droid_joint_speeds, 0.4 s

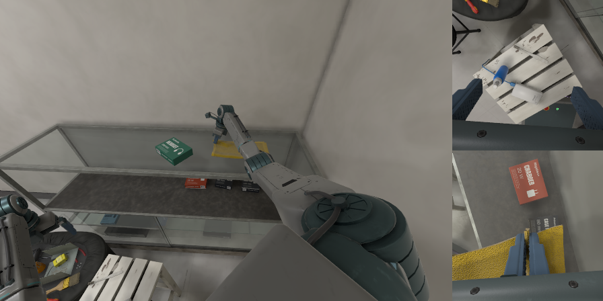R joints 51 30 50 32 -91 -52, 753 -541 1057, 28 14 -95, 56 -83 4, 4. L joints 44 0 63 0 -107 0, 725 239 990, 0 0 -100, 0 -100 0, 110. Torso joints 894. Camera 121 -59 1617, 58 -52 -62, -67 -75 0

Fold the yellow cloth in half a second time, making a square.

[0.13, 0.03, -0.06, -0.02, -0.08, -0.03, 0.98, 0.00, 0.00, 0.00, 0.00, 0.00, 0.00, 0.00, 0.000]
